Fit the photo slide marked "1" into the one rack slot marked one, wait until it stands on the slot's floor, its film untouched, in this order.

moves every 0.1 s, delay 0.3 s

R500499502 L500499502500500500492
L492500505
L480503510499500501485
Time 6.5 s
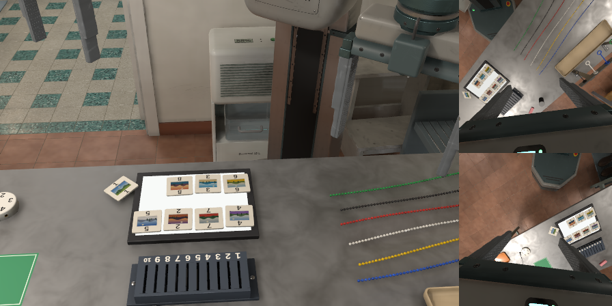C540 R428591430500600500583500444128e402537510 L551595364500600500583500444128e627540400

L462507518497501502500
L447511524494502504491
L436514529491503505500e465495491
L430516532490504507492e461495491
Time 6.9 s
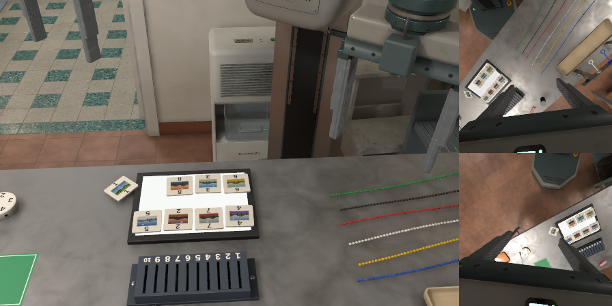C540 R428591430500600500583500444128e402537510 L545596366499600499583501444111e624539399

L428518533489504507500e456496491
L427520533489504508492e451498491
L427521533489504508500
L427522533489504508491
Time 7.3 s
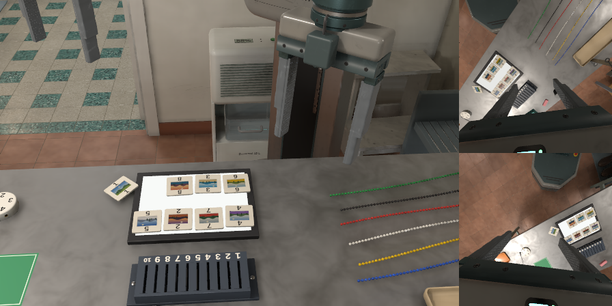C540 R428591430500600500583500444128e402537510 L520602377492599487580499440086e612538396

L428524533489503507500
L428525533489503507492e434506498
L429527532489504508500e431508502
L430528532488504508492e430511505
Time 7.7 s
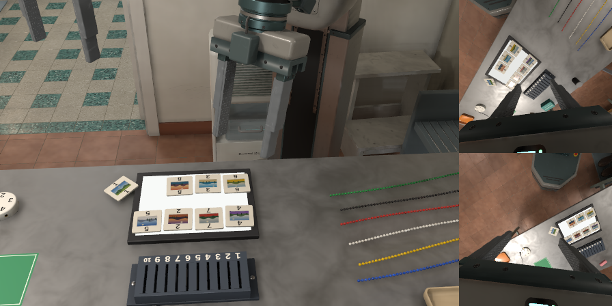C540 R428591430500600500583500444128e402537510 L498609386485596476578497438077e593538393

R501499501 L432531531488504508500e429516508
L432533531487504508500
L436537529486504508500
L442540527485504508500
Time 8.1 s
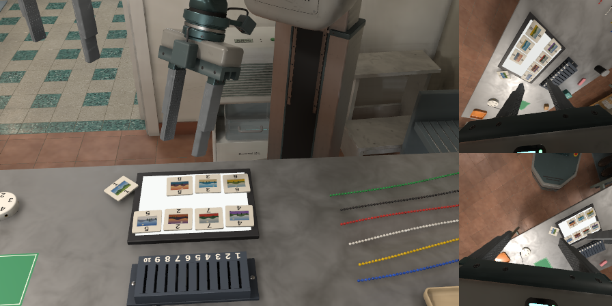C540 R428591430500600500583500444128e402537510 L474619396476590464576495435061e569540394

L452540523487503507500e443532517
L464540518490503505500
L477535512493502504500
L488531507
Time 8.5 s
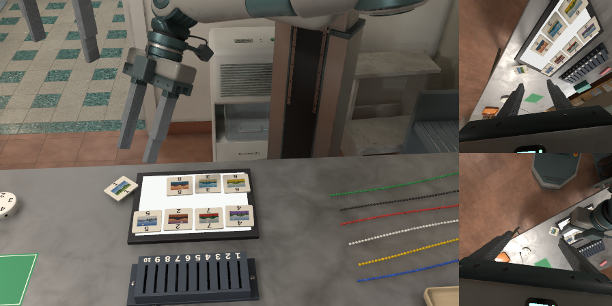C540 R428591430500600500583500444128e402537510 L454633405468582452574490433061e546550399

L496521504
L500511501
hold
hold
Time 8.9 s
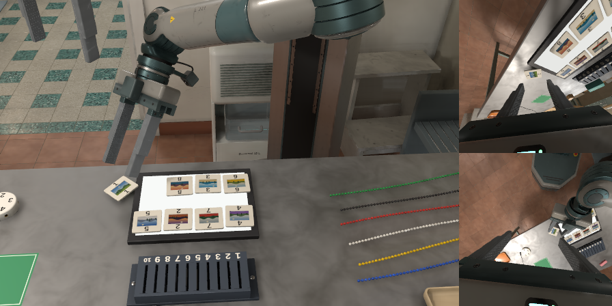C540 R428591430500600500583500444128e402537510 L447644408465578448573488433061e538559402

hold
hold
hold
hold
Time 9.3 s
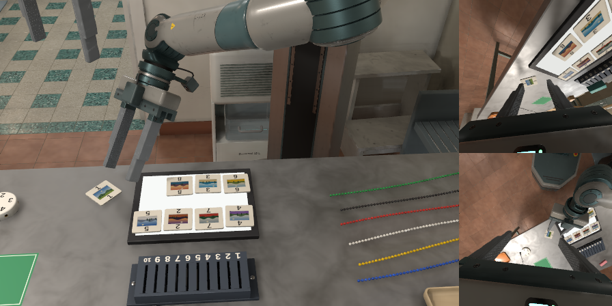C540 R428591430500600500583500444128e402537510 L447645408464577448573488433061e538560402

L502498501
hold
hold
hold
